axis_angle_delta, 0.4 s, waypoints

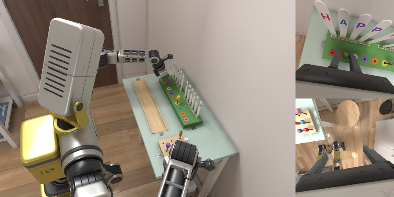R 298 -286 261, 0 0 -100, 0 -100 0, 110. L 601 385 73, 45 -2 -89, -7 -100 -1, 27. Base. Camera 114 -502 947, 26 64 -72, 93 -37 1

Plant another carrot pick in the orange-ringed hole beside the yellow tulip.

right position: 0.0 0.0 0.0
left position: -0.5 -0.3 1.0
base: 0.0 0.0 0.0
